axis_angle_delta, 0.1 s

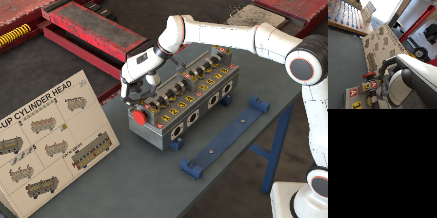R 632 -278 186, 0 0 -100, 98 20 0, 0, tips 14 52 154, 36 75 157, 9 63 99, -14 59 88, -31 58 79. Base. Camera 478 805 1178, 5 -73 -68, -100 -7 0

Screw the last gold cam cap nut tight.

position: 0.0 0.0 -0.1; thumb: 0.6 0.5 -0.2; index: -0.3 -0.6 -0.3; middle: 0.0 0.0 0.0; ring: 0.0 0.0 0.0; little: 0.0 0.0 0.0
base: 0.0 0.0 0.0
